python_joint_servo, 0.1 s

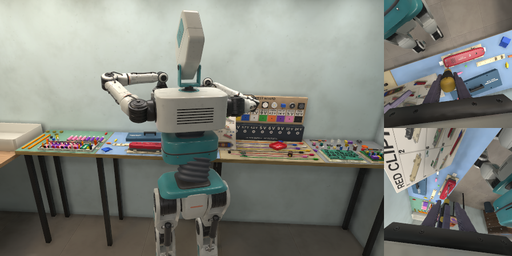R joints 73 45 -58 118 -77 72 -19, 389 -18 255, 0 68 -73, -100 0 0, 44. L joints 109 30 -94 108 107 -91 -128, 395 91 224, 0 0 -100, 43 90 0, 35. Torso joints 380. Base. Camera -1049 264 712, 91 -23 -35, -24 -97 2
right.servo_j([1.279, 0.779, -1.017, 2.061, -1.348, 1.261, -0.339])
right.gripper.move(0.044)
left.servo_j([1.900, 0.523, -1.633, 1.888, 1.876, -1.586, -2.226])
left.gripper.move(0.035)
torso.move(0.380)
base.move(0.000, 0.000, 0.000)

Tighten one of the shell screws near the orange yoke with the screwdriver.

right.servo_j([1.279, 0.779, -1.017, 2.060, -1.348, 1.261, -0.339])
left.servo_j([1.900, 0.531, -1.631, 1.893, 1.874, -1.580, -2.202])
left.gripper.move(0.001)
